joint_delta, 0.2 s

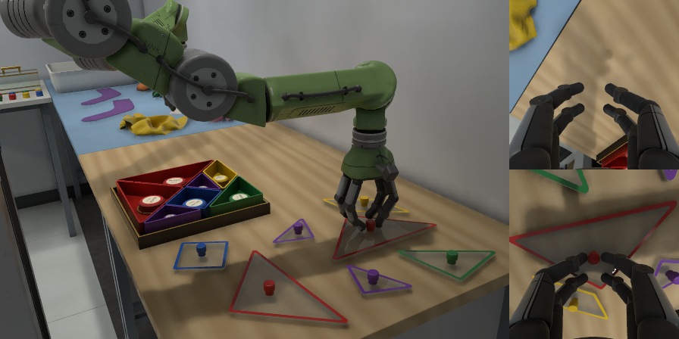R joints 5 4 37 48 146 108 -29, 533 -237 25, 0 0 -100, -98 19 0, 18, tips 18 -17 147, 18 18 147, -18 18 147, -18 -18 147. L joints 38 -11 58 60 130 134 -139, 411 454 135, 0 0 -100, 63 -78 0, 30, tips 18 23 146, 18 -23 146, -18 -23 147, -18 23 147. Torso joints 806. Base. Camera 2 -852 444, 41 84 -36, 89 -45 -5

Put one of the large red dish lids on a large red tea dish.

R500500500500500500500490t500506500i500495500m500495500r500505500 L500500500500500500500501t500500500i500500500m500500500r500500500 B500500500
